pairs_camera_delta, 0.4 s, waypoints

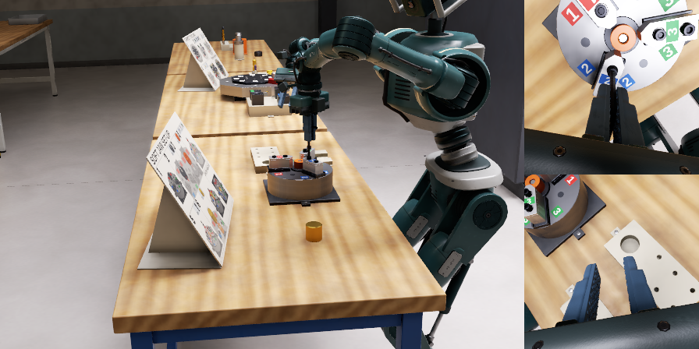R 78 -227 2198, -24 92 -30, -91 -10 41, 26. L 133 -107 1905, 3 95 32, 74 -24 63, 6. Base. Camera 692, -2 -95 -32

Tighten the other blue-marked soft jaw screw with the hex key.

R: position x=+0 y=+0 z=+0 | L: position x=-3 y=+0 z=+0 rotation rx=+1.6 ry=+50.7 rz=+17.3 grip=-6 | base forward=+0 left=+0 turn_left=+0.0
